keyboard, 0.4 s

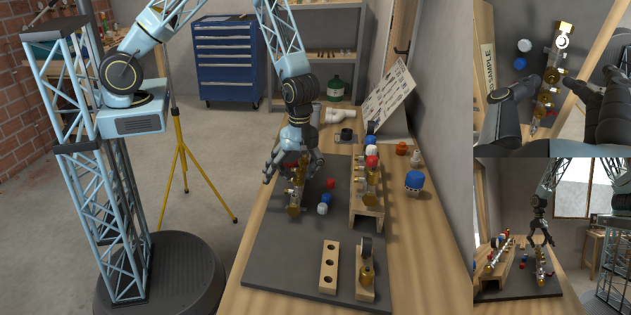R 154 603 905, 0 100 0, -100 0 7, 41, tips 0 -34 176, 30 100 174, 0 31 178, -30 102 174. Base. Camera 733, -3 51 86, 100 7 0

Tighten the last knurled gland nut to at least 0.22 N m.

> d1 s1 q44 z2 index 0 15 -11 middle 0 1 0 ring 0 14 -11
